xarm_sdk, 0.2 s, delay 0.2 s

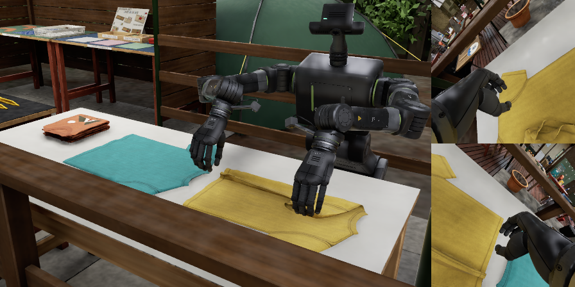R 702 -141 83, 0 0 -100, 100 0 0, 30, tips 15 25 124, 21 69 125, 4 69 125, -13 70 122, -27 71 109. L 776 171 83, 0 0 -100, -100 0 0, 30, tips 15 -24 124, 21 -69 125, 4 -69 125, -13 -70 122, -28 -72 109. Base. Camera 1666 494 600, -78 -51 -36, -55 84 1
right.set_servo_cartesian([701.9, -140.9, 83.2, 179.9, 0.1, 89.9])
right.set_gripper_position(262)
right.move_thumb(14.5, 24.6, 123.9)
right.move_index(20.8, 69.0, 124.8)
right.move_middle(4.3, 69.4, 125.3)
right.move_ring(-12.6, 69.8, 121.6)
right.move_little(-27.4, 71.4, 109.2)
left.set_servo_cartesian([775.6, 171.5, 82.8, -180.0, -0.1, -90.1])
left.set_gripper_position(266)
left.move_thumb(14.7, -24.3, 124.5)
left.move_index(21.2, -69.4, 125.3)
left.move_middle(4.1, -69.3, 125.2)
left.move_ring(-12.5, -69.9, 121.7)
left.move_little(-27.6, -71.8, 109.5)
base.move(0.0, 0.0, 0.0)

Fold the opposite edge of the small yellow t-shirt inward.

right.set_servo_cartesian([700.1, -141.0, 84.5, 179.9, 0.1, 89.9])
right.set_gripper_position(264)
right.move_thumb(14.7, 24.4, 124.0)
right.move_index(20.7, 69.0, 124.8)
right.move_middle(4.3, 69.5, 125.3)
right.move_ring(-12.5, 69.8, 121.6)
right.move_little(-27.4, 71.6, 109.2)
left.set_servo_cartesian([773.3, 171.6, 84.4, -180.0, -0.1, -90.1])
left.move_thumb(14.9, -24.1, 124.5)
left.move_index(21.1, -69.5, 125.3)
left.move_middle(4.1, -68.9, 125.3)
left.move_ring(-12.5, -70.0, 121.6)
left.move_little(-27.6, -72.0, 109.5)
base.move(19.1, 0.0, 0.0)
